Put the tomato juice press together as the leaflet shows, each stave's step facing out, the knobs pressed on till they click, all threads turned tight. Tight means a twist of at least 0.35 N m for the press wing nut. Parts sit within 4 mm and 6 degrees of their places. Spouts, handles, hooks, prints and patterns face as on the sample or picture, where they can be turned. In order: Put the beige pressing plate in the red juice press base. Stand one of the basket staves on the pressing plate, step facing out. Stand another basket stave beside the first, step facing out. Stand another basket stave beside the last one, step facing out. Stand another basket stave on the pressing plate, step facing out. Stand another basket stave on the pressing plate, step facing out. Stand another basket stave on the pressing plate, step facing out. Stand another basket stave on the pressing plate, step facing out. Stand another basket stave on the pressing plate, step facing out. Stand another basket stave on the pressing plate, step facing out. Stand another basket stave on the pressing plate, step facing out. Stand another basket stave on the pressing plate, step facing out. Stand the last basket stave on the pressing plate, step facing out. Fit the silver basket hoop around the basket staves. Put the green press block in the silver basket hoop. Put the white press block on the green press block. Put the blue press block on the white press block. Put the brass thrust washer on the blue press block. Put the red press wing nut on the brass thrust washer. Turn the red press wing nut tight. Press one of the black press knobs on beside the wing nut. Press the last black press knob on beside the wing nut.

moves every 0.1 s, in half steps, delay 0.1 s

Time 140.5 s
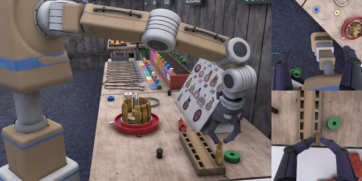C518 R565600440497595531600500508011t500487646i500515647e514512430 L433523588500600500576500435126t500575646i500426647e375449578

Rt500506500i500494500
Rt500506500i500494500
Rt500505498i500492497
Rt500512493i500480489
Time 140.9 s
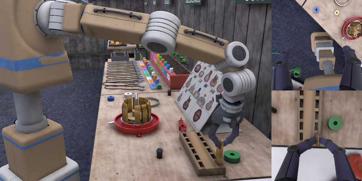C518 R565602440497595531600500508003t500492647i500512648e514513430 L433523588500600500576500435126t500575646i500426647e375449578

R496498501t500519488i500470481
Rt500521487i500469480
Rt500521488i500469481
Ri500469482
